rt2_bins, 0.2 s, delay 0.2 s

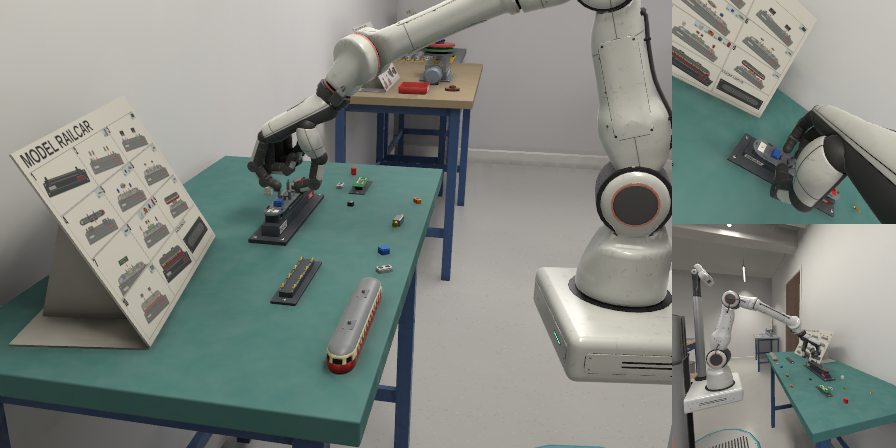R 658 -122 75, 1 0 -100, 98 -19 1, 10, tips 24 44 155, 25 89 156, 9 62 104, -14 57 92, -31 57 82. Base. Camera 486 1193 485, 6 -94 -34, -100 -6 0

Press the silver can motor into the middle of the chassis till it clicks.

0 91 119 131 128 129 125 230 128 128 128 128 128 128 128 128 128 128 128 128 128 128 128 128 128 128
